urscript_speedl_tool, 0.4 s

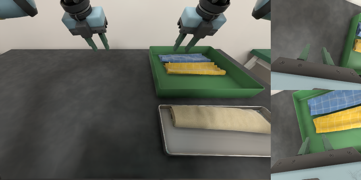R 186 159 366, -9 94 34, 100 8 3, 40. L -139 159 369, 9 93 34, 100 -9 -3, 40. Base. Head 0 49. Camera 311, 0 75 66, 100 0 0

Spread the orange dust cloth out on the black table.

speedl(in_tool([0.000, 0.000, 0.000, 0.00, 0.00, 0.00]), a=5) # right
rq_move(163) # right
speedl(in_tool([0.000, 0.000, 0.000, 0.00, 0.00, 0.00]), a=5) # left
rq_move(162) # left
set_base([-0.007, 0.177, 0.000])
set_head([0.00, 0.00])
